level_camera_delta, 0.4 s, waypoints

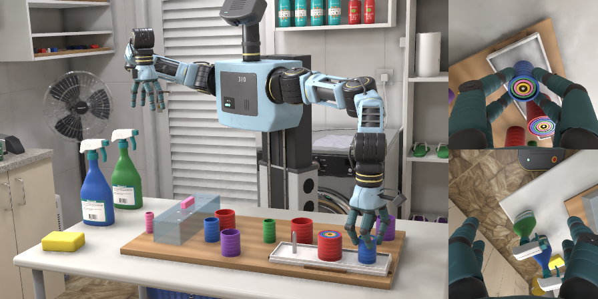R -269 246 1923, 0 100 0, 61 0 -79, 112, tips 19 -66 131, 19 66 131, -19 66 131, -19 -66 131. L 314 499 1262, -1 100 1, -73 0 -68, 20, tips 19 18 130, 19 -18 131, -19 -18 130, -19 19 130. Base. Camera 1414, -1 21 98, 100 4 0

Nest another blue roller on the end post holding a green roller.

R500500501500500500500 L499500500500500500487t500500501i500499500m500499500r500499500 B500500500
